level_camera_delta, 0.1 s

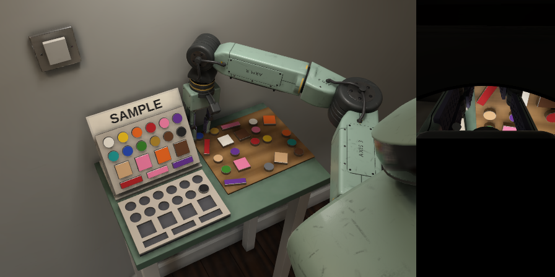R -37 792 810, -8 100 -4, 89 9 45, 33. Base. Camera 833, -1 72 70, 100 1 0

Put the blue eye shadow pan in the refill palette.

R500510501
